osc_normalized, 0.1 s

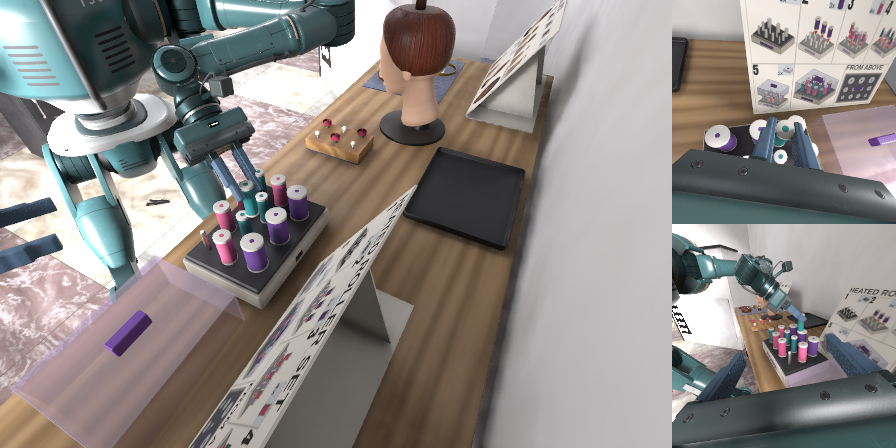R 424 -114 216, -6 99 -9, 97 8 21, 110. L 466 146 181, 74 11 -67, 15 -99 0, 22. Base. Camera 897 31 550, -57 38 -73, 55 83 0

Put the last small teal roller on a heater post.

[0.000, 0.000, 0.000, 0.000, 0.000, 0.000, -1.00, -0.057, -0.132, -0.010, -0.003, 0.004, -0.015, 0.74, 0.000, 0.000, 0.000]
